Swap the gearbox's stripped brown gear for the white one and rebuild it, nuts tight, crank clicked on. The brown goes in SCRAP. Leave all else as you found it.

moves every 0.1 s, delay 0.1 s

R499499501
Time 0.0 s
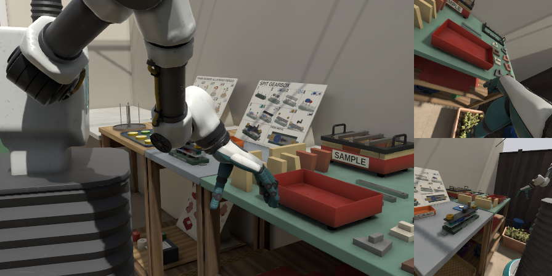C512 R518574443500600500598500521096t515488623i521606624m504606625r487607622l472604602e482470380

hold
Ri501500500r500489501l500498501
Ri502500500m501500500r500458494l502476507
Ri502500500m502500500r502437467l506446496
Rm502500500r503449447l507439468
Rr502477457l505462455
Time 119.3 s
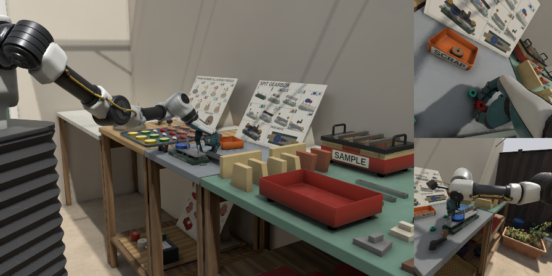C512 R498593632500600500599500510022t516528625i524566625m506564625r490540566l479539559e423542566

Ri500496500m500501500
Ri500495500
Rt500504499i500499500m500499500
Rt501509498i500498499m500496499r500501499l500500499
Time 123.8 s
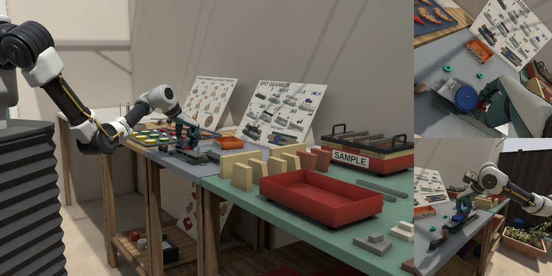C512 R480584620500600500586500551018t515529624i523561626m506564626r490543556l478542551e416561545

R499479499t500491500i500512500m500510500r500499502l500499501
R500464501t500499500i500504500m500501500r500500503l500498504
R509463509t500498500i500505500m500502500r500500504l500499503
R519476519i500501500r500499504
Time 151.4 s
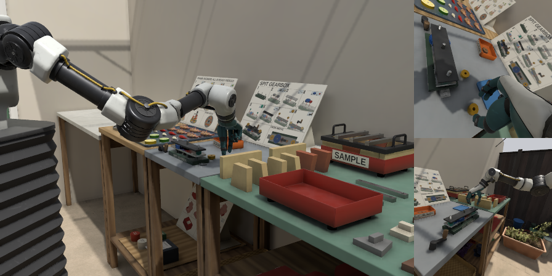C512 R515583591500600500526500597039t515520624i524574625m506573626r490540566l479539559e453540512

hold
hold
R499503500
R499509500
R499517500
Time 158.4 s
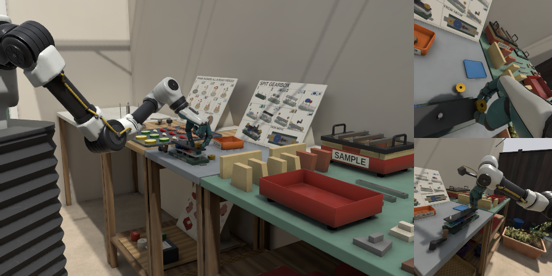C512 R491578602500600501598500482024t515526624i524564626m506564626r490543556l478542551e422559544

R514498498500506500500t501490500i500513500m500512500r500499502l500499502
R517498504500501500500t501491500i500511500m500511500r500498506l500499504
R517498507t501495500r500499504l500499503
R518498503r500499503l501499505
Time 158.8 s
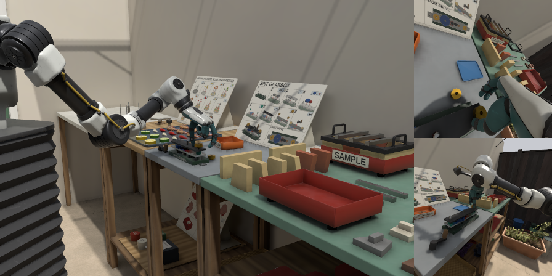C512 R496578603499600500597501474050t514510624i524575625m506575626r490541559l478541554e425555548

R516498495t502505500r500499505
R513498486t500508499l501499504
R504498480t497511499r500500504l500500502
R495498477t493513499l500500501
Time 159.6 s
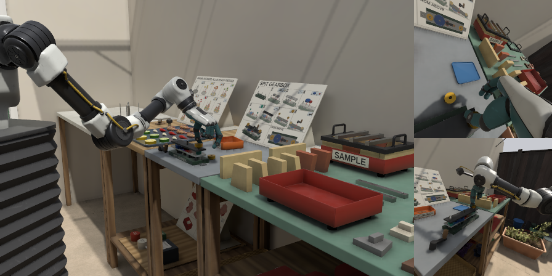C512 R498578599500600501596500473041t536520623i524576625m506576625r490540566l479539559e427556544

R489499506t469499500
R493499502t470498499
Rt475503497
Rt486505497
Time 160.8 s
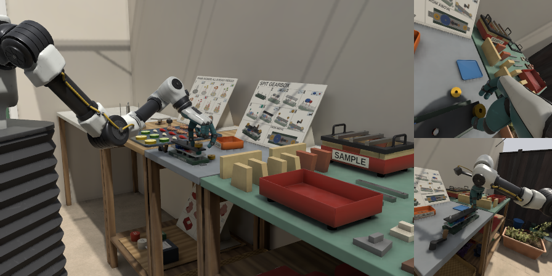C512 R494578602500600500597500475047t518514625i524576625m506576625r490540566l479539559e424556547

Rt502505500
Rt499504500
R501498501t497504500
R505498506t496504499
R511498507t495504499
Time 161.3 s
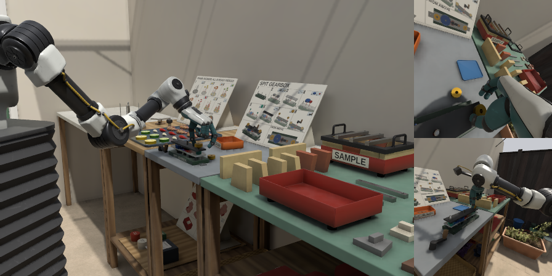C512 R494578602500600500597500474044t522517625i524576625m506576625r490540566l479539559e424556548

R515498504t496504499
R515498497t497505499
R514498490t497506499
R508498484t496506499
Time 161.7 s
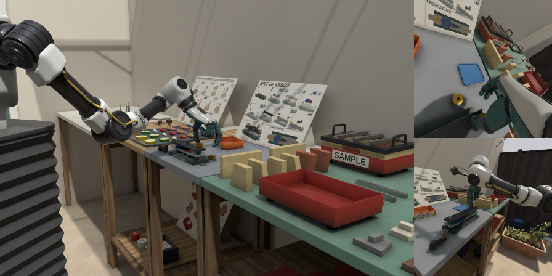C512 R499578604500600500597500474046t518516624i524576625m506576625r490540566l479539559e427553550

R502498480t494505499
R493499481t491502500
R485500485t490497500
R480500494t492493501
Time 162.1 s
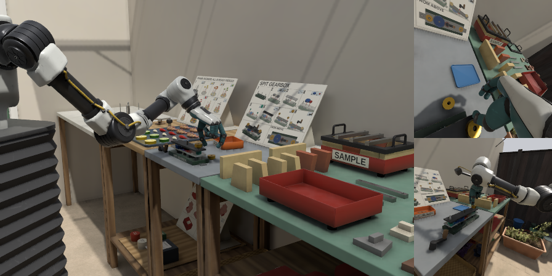C512 R502577599500600500596500474035t518526623i524576625m506576625r490540566l479539559e429554545

R479500503t495490501
R483500511t498489502
R488500516t502488502
R496500517t506490501
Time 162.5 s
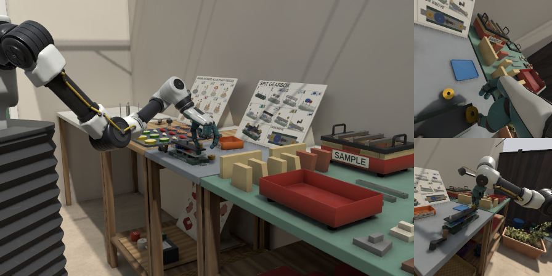C512 R497578597500600500597500474038t508524623i524576625m506576625r490540566l479539559e426557544

R504499517t508494501
R510499511t508499500
R514499505t506502500
R514498496t502505500
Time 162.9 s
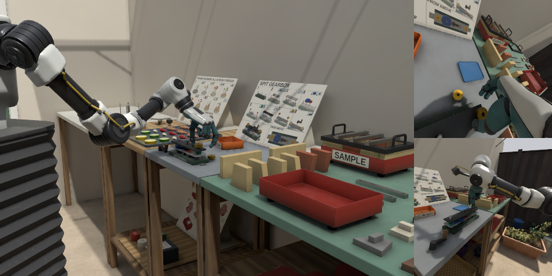C512 R496578604500600500597500474050t514511625i524576625m506576625r490540566l479539559e425554549

R513497490t500506500
R507498485t498507500
R502499481t495508499
R494499480t492508499
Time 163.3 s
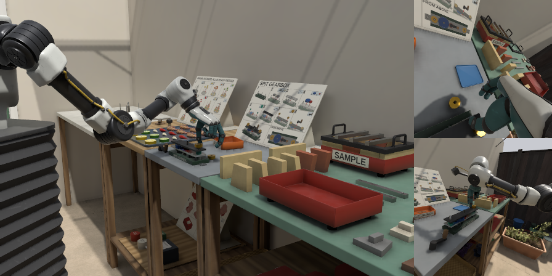C512 R501578603500600500597500474050t521512625i524576625m506576625r490540566l479539559e428553548

R486500483
R480501491t486498500
R477502501t486492501
R481501511t491487501
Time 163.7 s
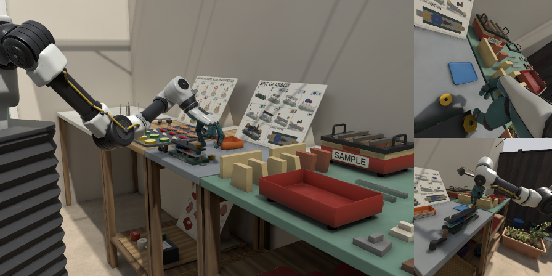C512 R500578596500600501596500473032t517530622i524576625m506576625r490540566l479539559e428556543

R487501517t496485502
R496500518t501487501
R503499517t506491501
R510499512t509497501
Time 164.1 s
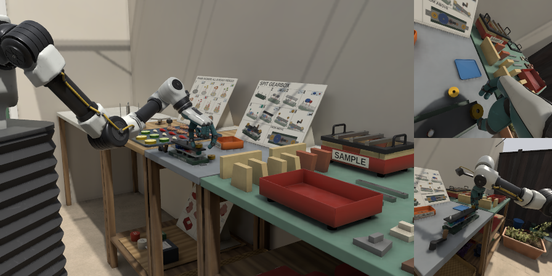C512 R495578600500600500597500474044t504517623i524576625m506576625r490540566l479539559e424556547

R514499505t508501501
R515498496t506504501
R513497490t504506500
R509498486500496499500t502510500
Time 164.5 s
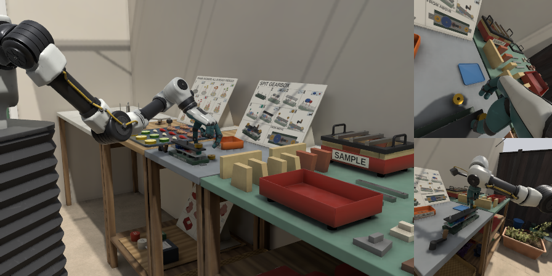C512 R499579604499600500597501474054t515508625i524576625m506576625r490540566l479539559e426553550

R505498484500489499500t498512499
R503498486500473500500t494511499
R503499490499455500500t490507499
R496500497499441500500t488500500
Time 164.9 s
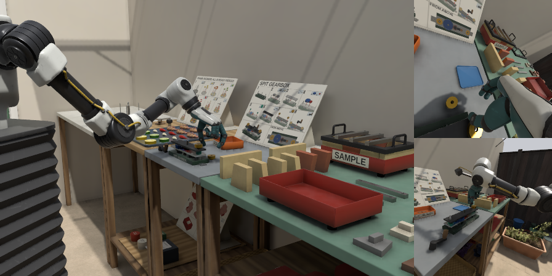C512 R503578601500600501599500487040t525522624i524576625m506576625r490540566l479539559e430555543

R485499503500434499500t492497500
R475498507501433500500t498496501
R469498508501433500500t501499501i500499500m500499500
R471498507501443500500t502503500i500498500m500498500
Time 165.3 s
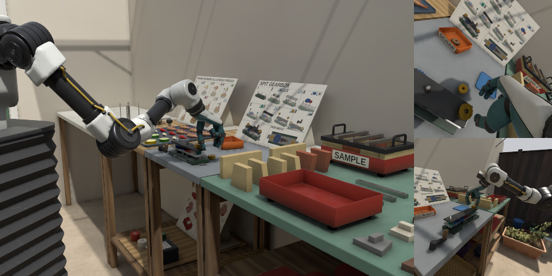C512 R501579600500600499585500553040t513521624i524576625m506576625r490540566l479539559e438556522

R476498506501455500500t502510499i499495500m500495499r500500498l500500499
R484498504501472500500t501504500i500498500m500498500r499500500l500499500
R491498502501486501500t500497500r500500501l500500501
R495498501t501495500
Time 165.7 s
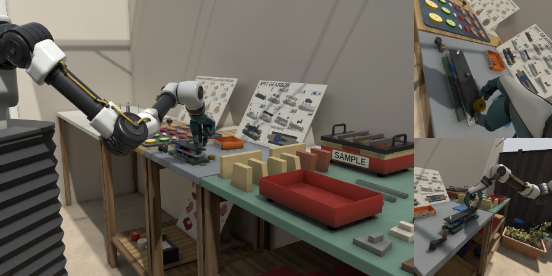C512 R492579602501600499533500594034t514525624i523573625m506573625r490540565l479539559e444551514

Rt501496500
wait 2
Rt500501500
R499498499
R500499497
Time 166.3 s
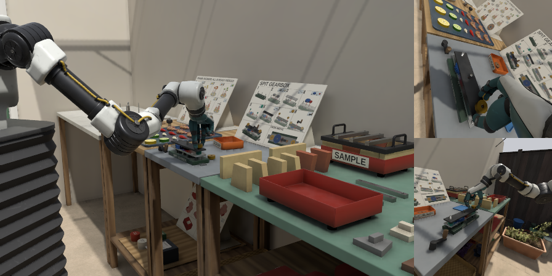C512 R491579603500600500526500597039t515520624i524573625m506573625r490540566l479539560e445550513

hold
hold
hold
Rt500504500i500495500m500495500
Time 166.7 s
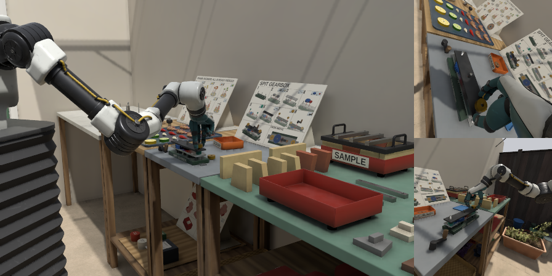C512 R491579602500600500526500597038t515521624i524573625m506573625r490540566l479539560e445550513

R499497500t500511500i500488500m500488500
R499498500t500503500i500496500m500497500
R499499499500502499500t500509499i499496499m500496499r500500499l500500499
R499499499500511500500t501519494i498493497m499492496r500500497l500500497
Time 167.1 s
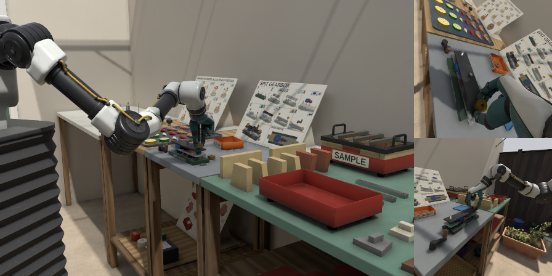C512 R491579602500600500526500597025t515526625i524565626m506566626r490540566l479539560e445550513

R498499500500523500500t503530489i498487495m499487494l501500497
R499499500500540500500i498486495m499487494r500500497
R499498500500552500500t502525491i499487496m500487495r500500497l501501498
R499498500500560500500t502527490i498486496m500486495l501500498
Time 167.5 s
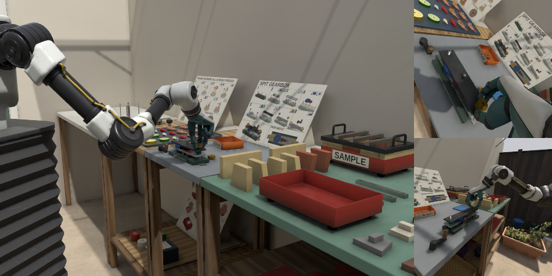C512 R491579602499600500558500582021t516530624i523565624m506566624r490540563l479539557e440554514

R500498500499562500500r500500497l500500498
R500498500499562500500t503528489r500500497l500500498
R499498499498560500500l500500498
R499498499499551499500t503525490i499488496m499488495r500501497l500501498
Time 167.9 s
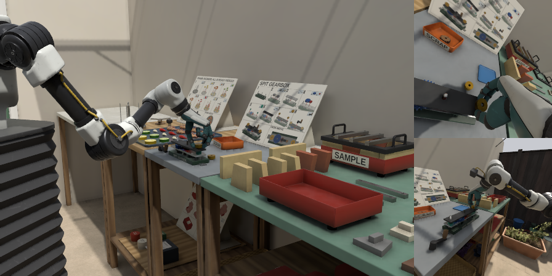C512 R491579602499600501599501516021t515529624i523564625m506565625r491540559l479540554e426561533

R499498499499539499500t502524492i499489497m499489496l500501498
R499498498499522499500t502519494i499491498m500491497
Rr499501499l500501499
Ri498491497l500501499
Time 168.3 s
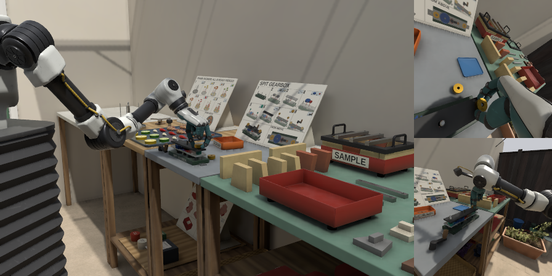C512 R491579602500600500596500471021t515529624i524564625m506565625r491541557l479541552e422557547

Rt502523492i498490496m499489495r499501499
Rt502526491i498488496m499488495r500502499
R499498499500498500500t501513496i499494498m500494497r500501500
R499497499500495500500t500499500i500500501m501500500r500499501
